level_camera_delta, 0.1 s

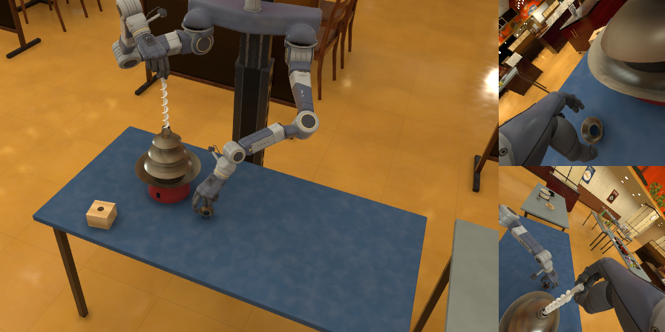R -249 804 1417, 11 99 -5, 62 -11 -78, 1, tips 15 37 124, 23 60 126, 6 45 122, -11 43 55, -23 42 51. L -88 1272 1283, 0 100 0, 77 0 64, 75, tips 15 -2 124, 23 -91 126, 6 -92 125, -10 -40 66, -21 -39 59. Base. Camera 1338, 4 64 77, 100 -6 0

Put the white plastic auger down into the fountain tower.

R501508502500500500499t504515495i498486495m500498498r500500500l500500500 L500500500500500500501t500500500i500500500m500500500r500500499l500500499 B500500500
